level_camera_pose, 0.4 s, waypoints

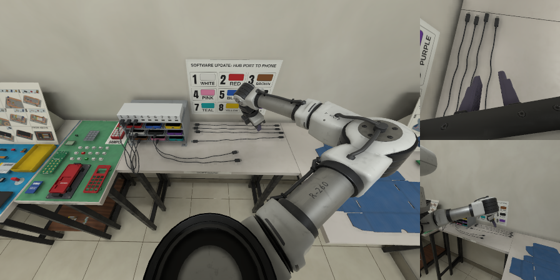R 222 504 532, 43 88 20, 39 2 -92, 30. Base. Head 0 49. Camera 619, 0 75 66, 100 0 0
R555626383543588520539502408030 B500500500 E500500

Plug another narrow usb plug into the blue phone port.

R588633390548587509514503401030 E499500
